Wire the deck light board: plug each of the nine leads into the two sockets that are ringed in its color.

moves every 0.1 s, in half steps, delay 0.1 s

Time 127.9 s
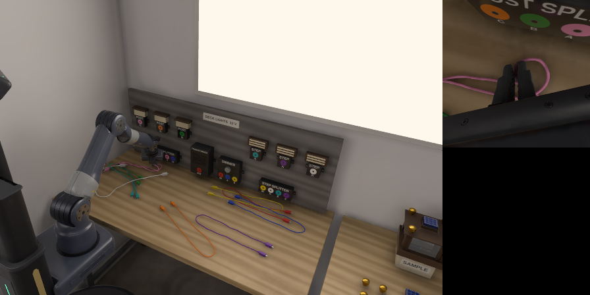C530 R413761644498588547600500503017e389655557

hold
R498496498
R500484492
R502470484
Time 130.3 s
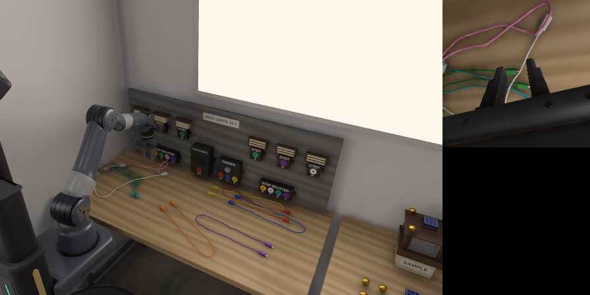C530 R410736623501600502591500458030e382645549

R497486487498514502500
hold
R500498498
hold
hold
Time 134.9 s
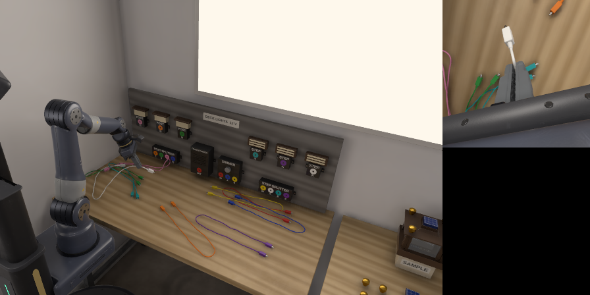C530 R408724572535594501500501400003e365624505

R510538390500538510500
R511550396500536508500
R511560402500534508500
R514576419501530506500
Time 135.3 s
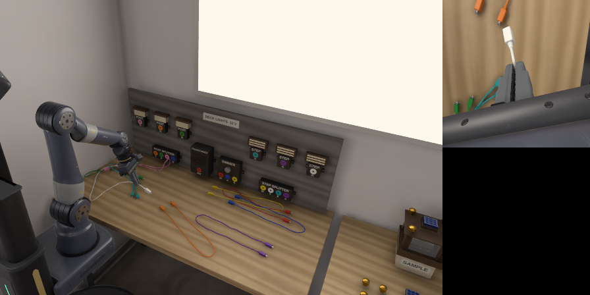C530 R410735550527596492473500404003e364623498

R515590434501526504500
R514596446501520504500
R514590456502516502500
R512574466502514502500
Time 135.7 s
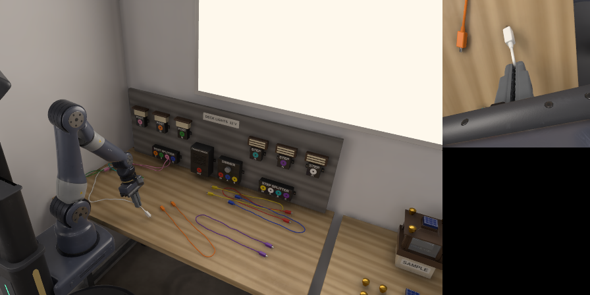C530 R413755537522597489457500410003e374625509

R507552477502510502521
R503526488
hold
R500500498
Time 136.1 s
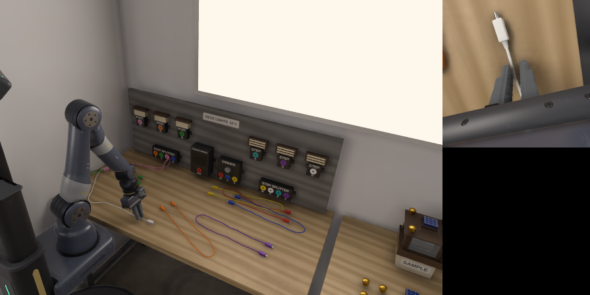C530 R413762534521597489453500412022e380628515

hold
hold
R500496500
R498484502
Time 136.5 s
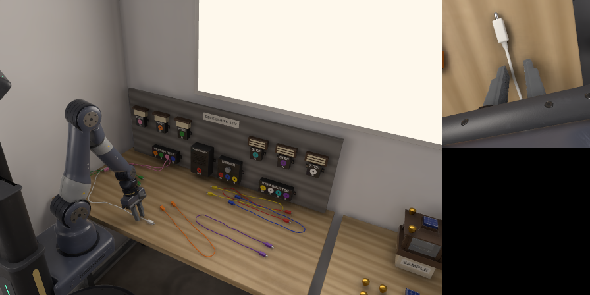C530 R414761534521597489453500412024e379628515

R493468503
R490454506
R489446506
R489450506
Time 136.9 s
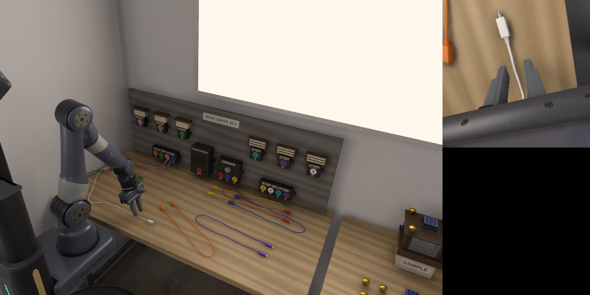C530 R412753535521597489453500412024e371625506

R491460504
R496478501
R500492500
hold
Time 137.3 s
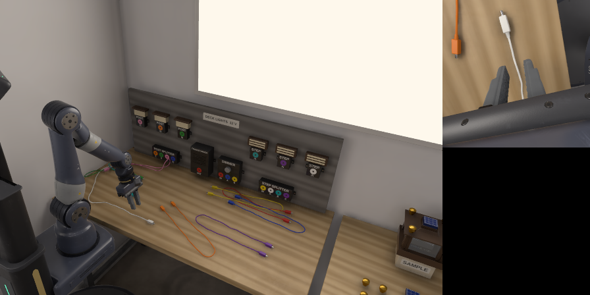C530 R410747536521597489453500412024e367624501

hold
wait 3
R500502500
hold
hold
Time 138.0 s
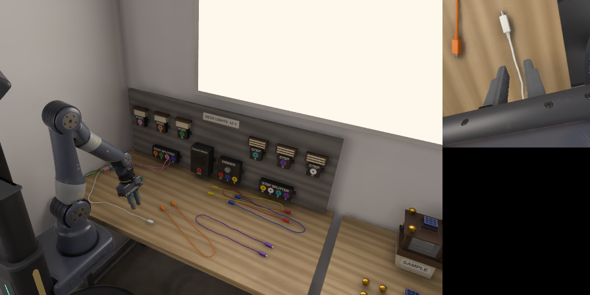C530 R410747536521597489453500412024e368624501

hold
R497496514499478496500
R494494527497454493503
R491494539498434491500
R490494547498420489500
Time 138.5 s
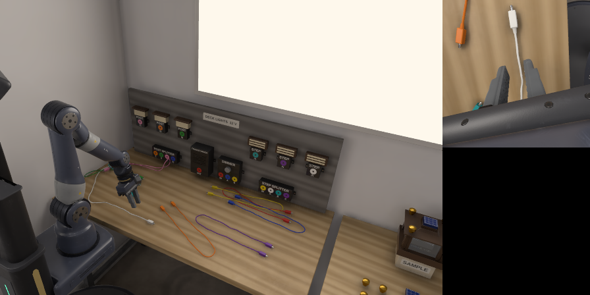C530 R410747540526596493475500403027e366624501

R489496551501412488500
R489498551503410488500
R491502549504414491500
R492504547504416493500
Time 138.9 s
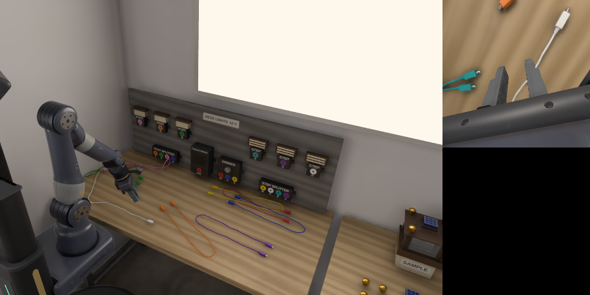C530 R407746551532594514540500408027e365623499

R493504539504430493503
R494504529503446495500
R495504523503454497500
R495506521503454497500
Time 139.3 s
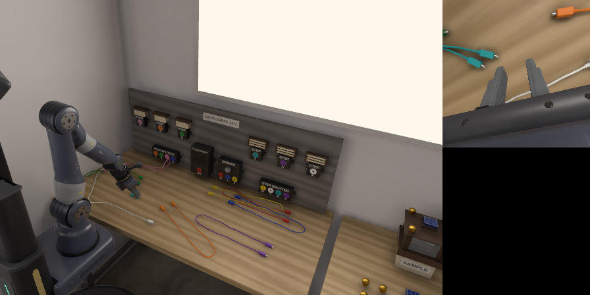C530 R405747559525592531578500438030e366624501

R495506521502454498500
R495506521502456498500
R496506520504458499500
R496506520504458499500
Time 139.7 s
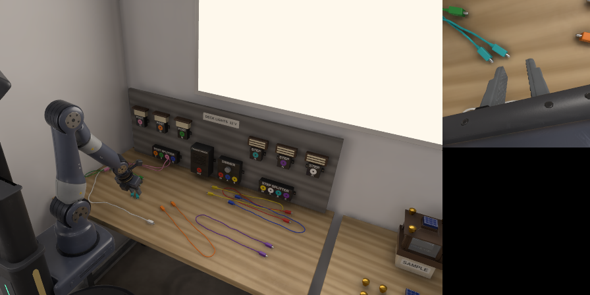C530 R404749564514591539594500466030e370624505

R495508521504452499500
R492510527504442499500
R492512529504436499500
R493512523504442499500
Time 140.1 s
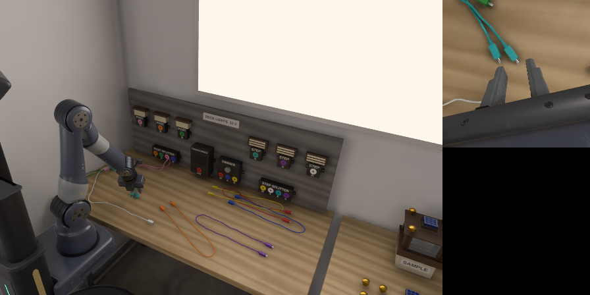C530 R403751569498589545600500505030e377626511

R494508517504456501500
R496504507502476500500
hold
R500498500
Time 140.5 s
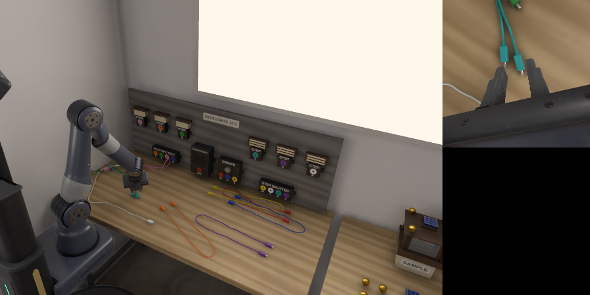C530 R402752572485588544595500531030e381628515

hold
R500502500500500500494
R502516502
R503530507500500500493
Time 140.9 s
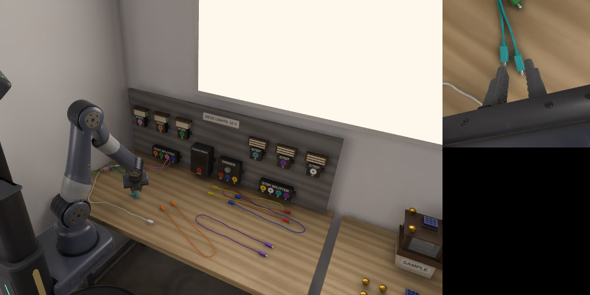C530 R402753573485588545595500531024e382629516

R504538509
R503540507
R503534503
R502524500
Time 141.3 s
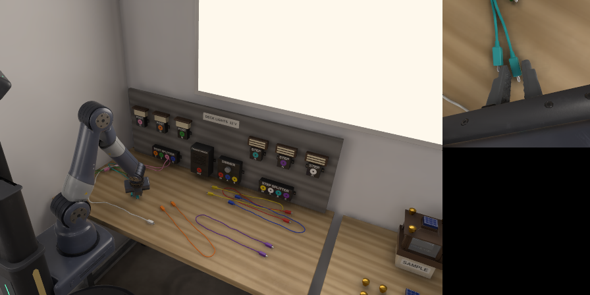C530 R403762575485588544595500531019e389633523

R500512498
hold
R498500498500500500481
hold
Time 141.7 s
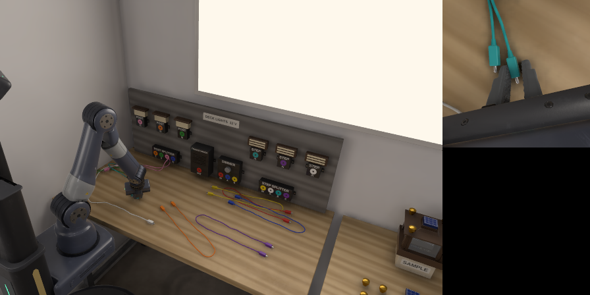C530 R402763574485588545595500531013e390634525

R502500500
hold
hold
hold
R494480507
